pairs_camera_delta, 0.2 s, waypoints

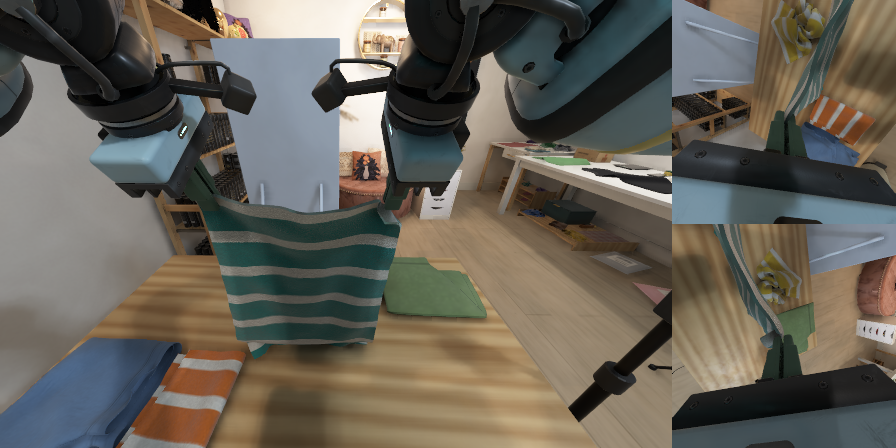R 77 -34 304, 0 53 85, 0 -85 53, 2. L -171 -33 304, -1 52 85, -1 85 -52, 3. Base. Head 0 29. Camera 816, 0 -88 -48

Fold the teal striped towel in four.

R: position x=+0 y=+30 z=-13 rotation rx=-4.2 ry=-0.1 rz=+0.1 grip=-2 | L: position x=-1 y=+29 z=-14 rotation rx=-4.4 ry=+0.2 rz=+0.0 grip=-3 | base forward=+0 left=+0 turn_left=+0.0
